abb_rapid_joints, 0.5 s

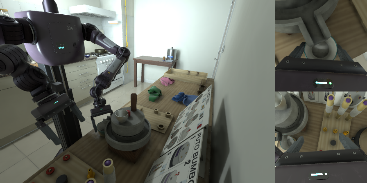R joints 66 77 -79 117 -52 -21 -74, 505 -292 223, 49 13 -86, 26 -97 0, 110. L joints 61 16 -108 91 -30 -46 -68, 443 -74 44, 45 -27 -85, -50 -87 0, 95. Torso joints 844. Base. Camera 887 -483 537, -45 79 -42, 87 49 1
T_ROB_R: MoveAbsJ [66.3,77.4,-78.6,117.1,-52.3,-20.5,-74.4], vmax, fine, tool0;
T_ROB_R: g_MoveTo 110.0;
T_ROB_L: MoveAbsJ [61.1,15.8,-107.8,90.7,-30.0,-45.6,-68.1], vmax, fine, tool0;
T_ROB_L: g_MoveTo 94.9;
Set_torso [843.7];
Set_base [0.0,0.0,0.0];

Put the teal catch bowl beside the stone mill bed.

T_ROB_R: MoveAbsJ [66.3,77.4,-78.6,117.1,-52.3,-20.5,-74.3], vmax, fine, tool0;
T_ROB_L: MoveAbsJ [61.1,15.7,-107.8,90.6,-30.1,-45.5,-68.1], vmax, fine, tool0;
T_ROB_L: g_MoveTo 109.9;
Set_base [0.0,0.1,0.0];
